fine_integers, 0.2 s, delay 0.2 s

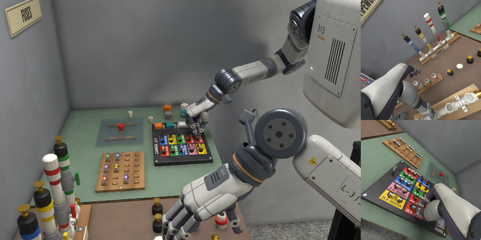R 379 -328 40, 1 0 -100, 100 -6 1, 0, tips 15 39 124, 17 49 125, 6 44 69, -10 41 62, -22 40 56. L 469 300 204, 0 1 -100, -100 0 0, 96, tips 15 12 123, 21 -106 124, 4 -106 125, -13 -107 122, -28 -104 102. Base. Camera 557 707 629, -10 -88 -46, -99 11 0
37899,-32764,4039,22833,21469,77,0,1456,3888,12436,1702,4932,12492,637,4385,6917,-976,4066,6152,-2158,3963,5572,46938,29959,20386,-22176,22172,40,9600,1504,1198,12309,2111,-10565,12424,402,-10619,12530,-1255,-10691,12154,-2814,-10436,10223,0,0,0

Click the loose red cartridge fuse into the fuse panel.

37750,-32911,2692,22905,21519,-46,0,1601,4805,12147,1812,4295,12268,636,4380,6776,-977,4138,5976,-2144,4015,5464,47125,29785,20348,-22178,22173,83,9600,1502,1197,12309,2111,-10565,12424,402,-10618,12530,-1256,-10692,12154,-2815,-10436,10223,-1,-12,-4
